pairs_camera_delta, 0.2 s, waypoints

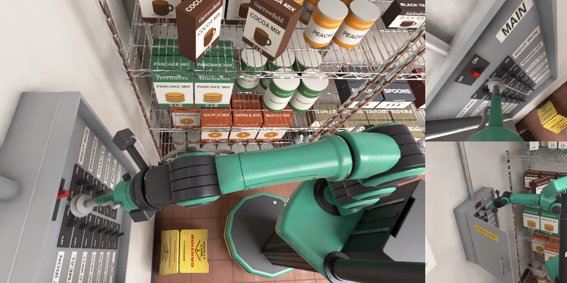R -255 124 462, -84 26 47, 35 -41 85, 40. Camera 1976, 6 -42 -90

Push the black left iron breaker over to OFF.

position x=-1 y=+19 z=-10 rotation rx=-0.2 ry=-0.4 rz=+0.8
